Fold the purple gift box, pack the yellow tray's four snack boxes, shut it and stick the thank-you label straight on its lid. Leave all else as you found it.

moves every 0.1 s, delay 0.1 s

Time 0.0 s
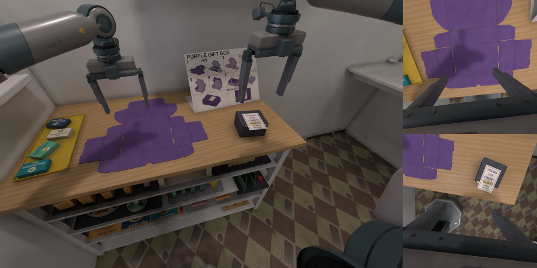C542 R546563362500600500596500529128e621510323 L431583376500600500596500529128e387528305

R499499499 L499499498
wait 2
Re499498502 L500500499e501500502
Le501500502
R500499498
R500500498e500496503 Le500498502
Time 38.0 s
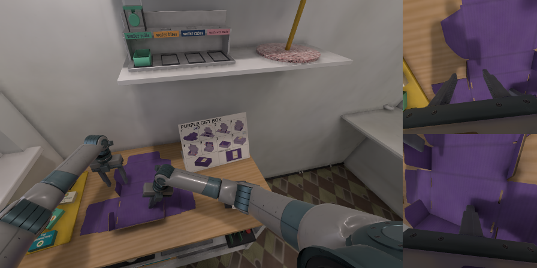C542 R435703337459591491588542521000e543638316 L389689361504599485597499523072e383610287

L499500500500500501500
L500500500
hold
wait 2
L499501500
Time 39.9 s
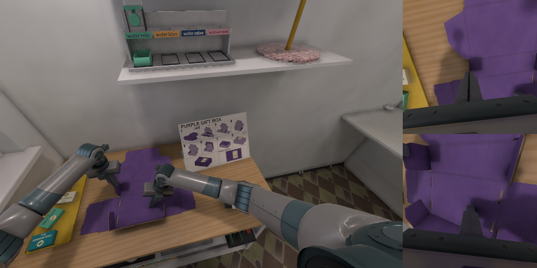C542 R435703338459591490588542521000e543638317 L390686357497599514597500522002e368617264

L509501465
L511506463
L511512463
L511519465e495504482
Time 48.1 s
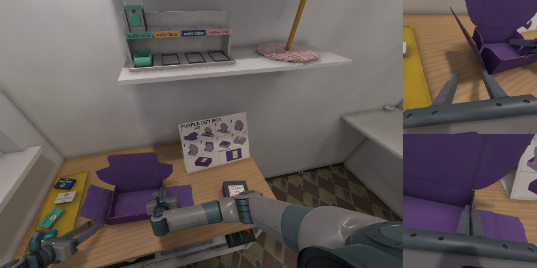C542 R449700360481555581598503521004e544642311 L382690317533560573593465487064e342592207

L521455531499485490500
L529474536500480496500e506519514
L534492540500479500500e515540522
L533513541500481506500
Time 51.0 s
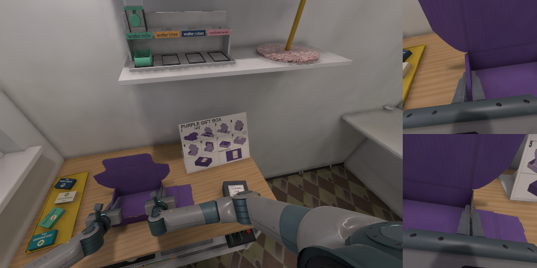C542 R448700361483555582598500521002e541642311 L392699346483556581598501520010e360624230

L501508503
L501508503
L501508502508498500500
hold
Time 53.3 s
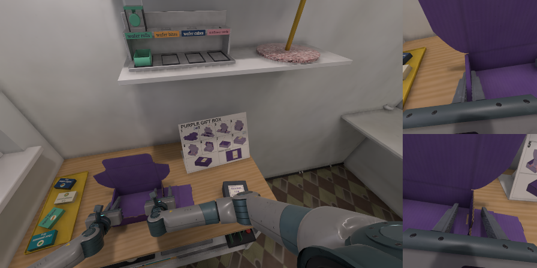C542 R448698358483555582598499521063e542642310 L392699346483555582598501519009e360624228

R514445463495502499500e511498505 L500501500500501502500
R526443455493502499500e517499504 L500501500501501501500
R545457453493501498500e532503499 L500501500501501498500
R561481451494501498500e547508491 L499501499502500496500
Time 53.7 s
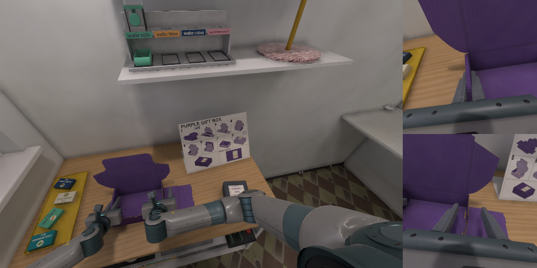C542 R456681344484561578598500520063e549642311 L393699345484555582598501519009e360623228

R567503449e554512482 L499501499502500494500
R561523449498501499500e551513474 L499502499503500493500
R548540454e541514471 L499502499503500493500
R532550468e529511474 L499502499503500494500
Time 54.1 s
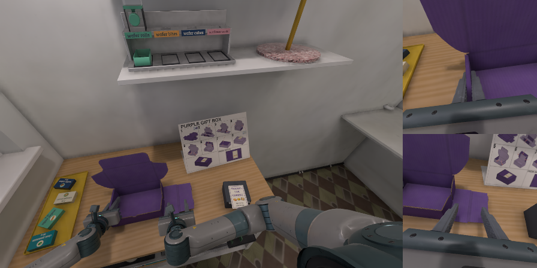C542 R476686328485564575598500519063e566646304 L392699345488555583598493519009e359622227

R516552488e516508483
R505543507e506502494
R498526520e501498504
R494510524499496500500e503492513 L501502500501501502500
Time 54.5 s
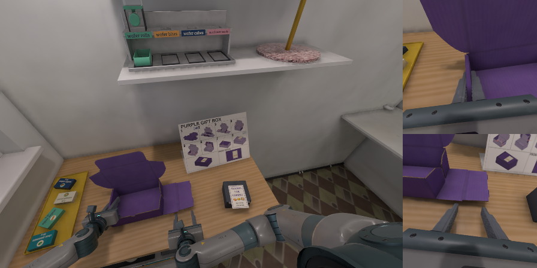C542 R479700327486564576598499519063e569648300 L391699345490555583598490519009e359622226

R491500520499489500500e510487521 L501502500501501505500
R488494514498482504500e523480527 L502502500500501508500
R484491509496477512500e537474530 L504503500500502510500
R482484508492477520500 L505503500500502509500
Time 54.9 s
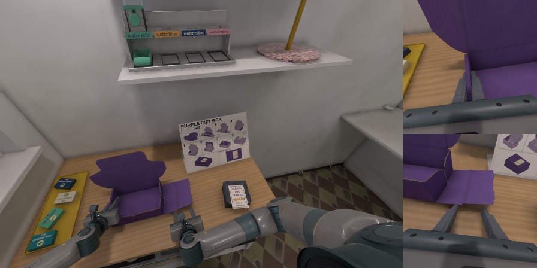C542 R476700333471565571594503535063e576643308 L391699345485556582598496521009e360623228

R481474507487480527500
R482461508486487528500e545467522 L504503500501503506500
R483450512488495524500e529473519
R478445516491503518500e505485516
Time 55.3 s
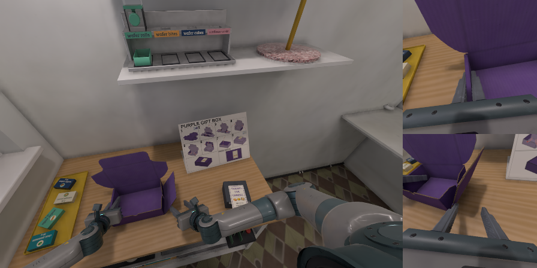C542 R469690336442560555581535548063e590632315 L392699346484556581598500519010e359623228

R471452519495512511500e477502510
R462465521498518506500e450515503
R455485522500521501500e430524496
R454505523501520497500e422524492
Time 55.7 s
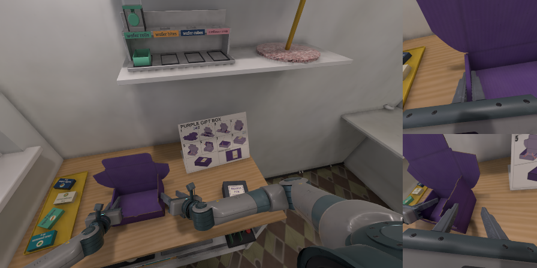C542 R458677343446558561584544532063e578635318 L392699346483556581598502519009e360623229

R459524524503518491500e422520490
R471538525505513484500e429512492
R487546524506508477500e440504496
R500547521506504472500e451499499
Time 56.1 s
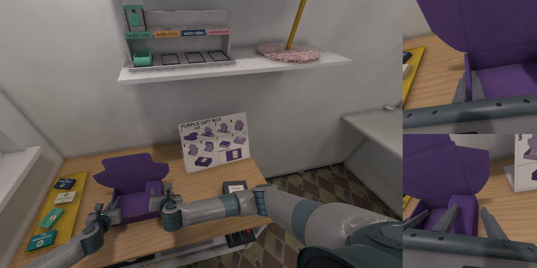C542 R447687352466561571593530519064e554640315 L392699346483556581598502519009e360623229

R508543517506501471500e457497499
R509533513504501476500
R507520507502500485500
L501502499
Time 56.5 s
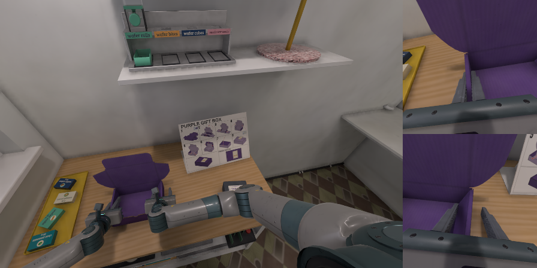C542 R449700357484564575598502519064e542639315 L392699346483557581598502519009e360623229

hold
hold
hold
R500499500500500500460
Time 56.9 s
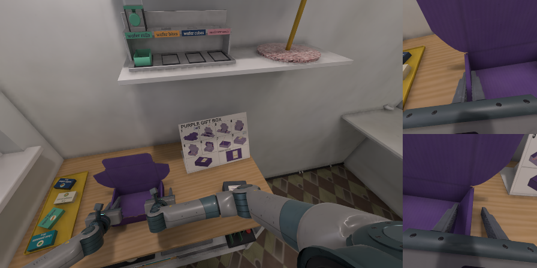C542 R449700357485564575598500519064e542639315 L392699345484557581598502519009e360623229

R500499500500500500460
R502499500500501499460
R507500503501501499480
hold
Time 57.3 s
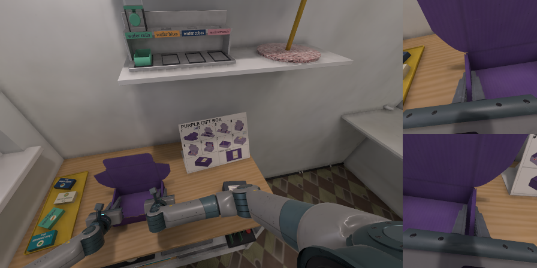C542 R449700357485564575598500519009e542639315 L393699345484557581598502519009e360623229

R501501500500500499497
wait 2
R501501500501500500500
R501501501504501500500
R501502502507501501500
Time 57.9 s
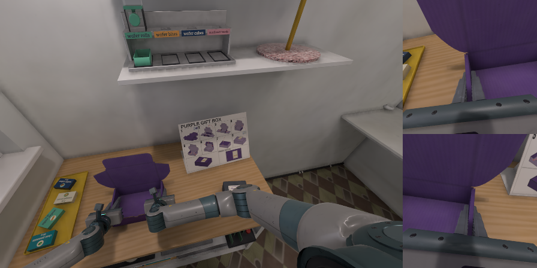C542 R449700357485564575598500519009e541639315 L392699346484556581598502519009e360623229

R500503502510501502500
R500504503512500502504
R500505503513501503500
R500506502513501503500
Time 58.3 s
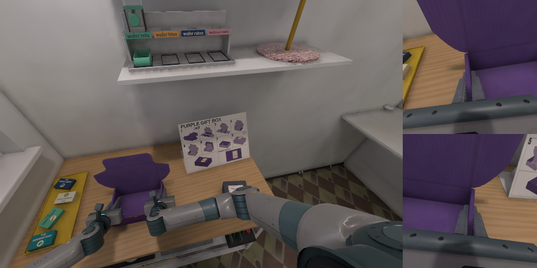C542 R448699358484557581598500519010e540640313 L392699346483557581598502519009e360623230

R500507501511501502500
hold
hold
hold
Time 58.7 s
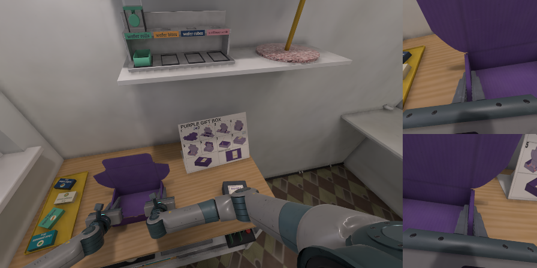C542 R448699359484555582598500519009e540641313 L392699346483557581598502519009e359623230

R501508500509501502531
hold
hold
hold
R502506500507502500500
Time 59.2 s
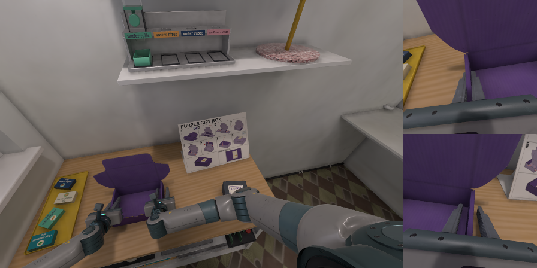C542 R448699358483555582598501520040e540641313 L392699346483557581598502519009e359623230

R503494494499502498500e498498503 L499501500
R504478488488502496500e502491513 L499500500
R505460480476502495500e503483522
R505447476465500493500e499476528 L499500498
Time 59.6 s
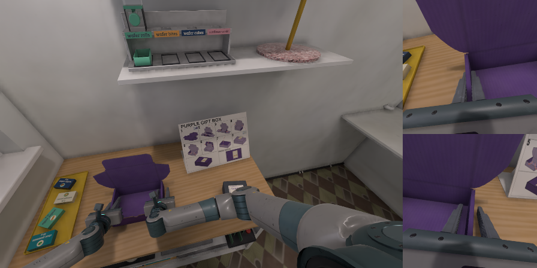C542 R449696356486563576598499519040e542638316 L393699345484557581598502518009e360623229

R506440472460495490500e494470533 L502500487
R507435471459488487500e489465536 L505500474
R509431472464478485500e488459539 L506501473
R510428474469470484500e489444547
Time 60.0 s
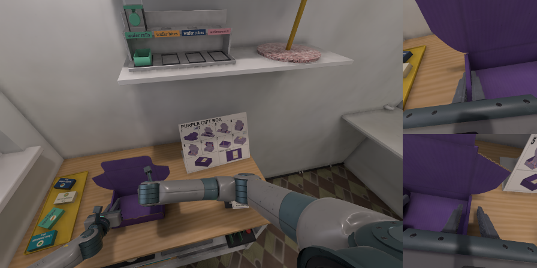C542 R451677347492591541597497526040e540627327 L393699340484556581598502519009e359622224

R508427479475463485500e489427554
R504428485479460486500e486411556
R495432493486457488500e481403550
R485435499492455490500e475400540
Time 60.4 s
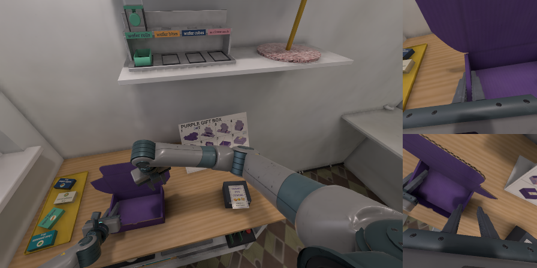C542 R453654341498599512576494564040e536601345 L394699338484556581598502518009e359622223

R475439505497453493500e471413526 L501501498
R469443510500453496500e468431513
R463453516501453497500e467449503
R459464522502453498500e465460497
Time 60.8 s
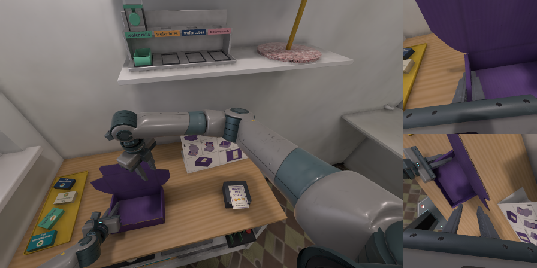C542 R445634343501600508532492595040e526575351 L394699338484556581598502518009e359622223

R459479524502459499500
R463492524502468499500
R475500517502480500500
hold
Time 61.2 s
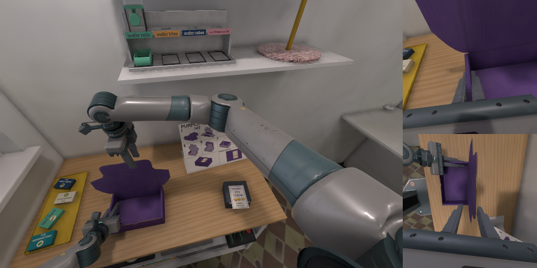C542 R431627351500600509487491599040e515568349 L394699338484556581598502518009e359622223

R497500503501496501500
hold
R501499500
hold
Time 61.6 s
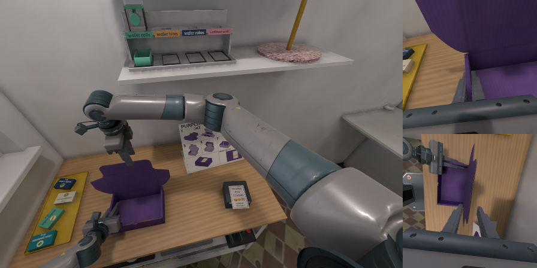C542 R429628353498599510481490598040e515568349 L394699338484556581598502518009e359622223

hold
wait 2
R502499498
hold
hold
